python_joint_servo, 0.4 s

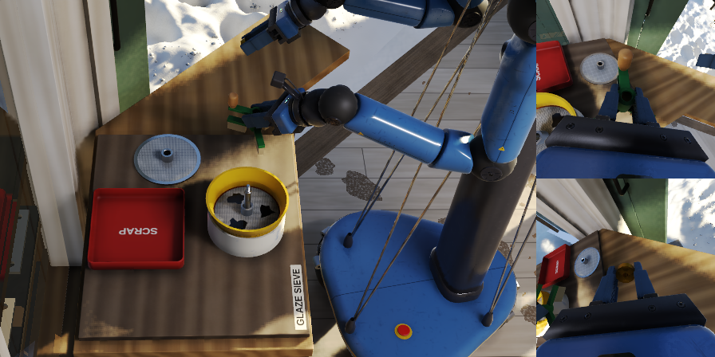R joints 6 -24 131 1 -55 -162, 456 -251 163, 78 -7 -62, -28 -93 -26, 31. L joints -23 -7 116 19 -59 158, 493 -27 167, 59 -55 -59, -68 -73 0, 27. Torso joints 769. Camera 831 1218 1507, -19 -61 -77, -97 23 6
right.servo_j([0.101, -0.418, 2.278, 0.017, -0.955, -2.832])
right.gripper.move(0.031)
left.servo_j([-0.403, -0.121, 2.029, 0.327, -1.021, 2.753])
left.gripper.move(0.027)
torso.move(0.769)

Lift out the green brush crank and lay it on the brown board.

right.servo_j([0.102, -0.419, 2.279, 0.018, -0.954, -2.833])
right.gripper.move(0.000)
left.servo_j([-0.425, -0.135, 1.789, 0.408, -0.786, 2.633])
left.gripper.move(0.000)
